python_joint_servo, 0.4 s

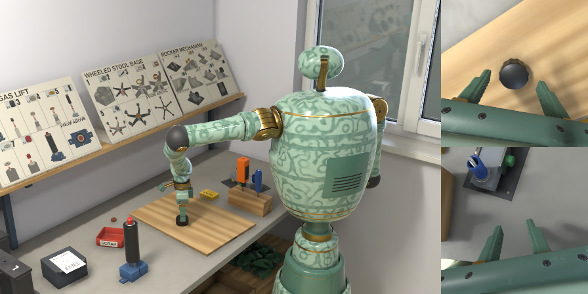R joints 1 8 -28 124 46 -104 20, 364 -63 94, 35 36 -86, 71 -71 0, 40. L joints 49 92 -91 111 84 -53 -64, 259 489 60, 1 0 -100, 96 -26 1, 78. Torso joints 368. Base. Camera -1556 1062 1164, 85 -35 -39, -38 -93 0
right.servo_j([0.013, 0.147, -0.480, 2.161, 0.797, -1.815, 0.347])
right.gripper.move(0.040)
left.servo_j([0.862, 1.613, -1.591, 1.946, 1.461, -0.922, -1.115])
left.gripper.move(0.078)
torso.move(0.368)
base.move(0.000, 0.000, 0.000)

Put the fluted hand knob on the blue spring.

left.servo_j([0.823, 1.549, -1.617, 1.874, 1.412, -0.852, -1.112])
